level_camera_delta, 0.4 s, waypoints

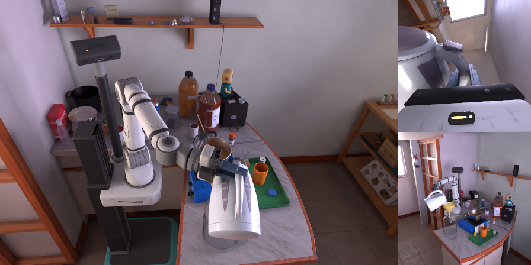R 139 538 471, 94 9 -32, 5 -99 -10, 21. Base. Camera 2037, 2 63 77, 100 -4 0

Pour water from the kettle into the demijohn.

R499495503496500500479 B500500500
